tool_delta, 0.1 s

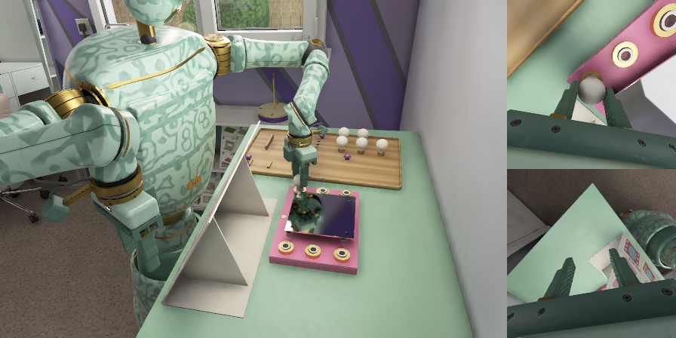R -207 418 425, 0 100 0, -73 0 68, 53. L 95 625 907, -1 100 -1, 37 -1 -93, 38. Base. Camera 700, -4 54 84, 100 7 0

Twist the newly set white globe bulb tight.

R500500500 L500501500499500552496 B500500500
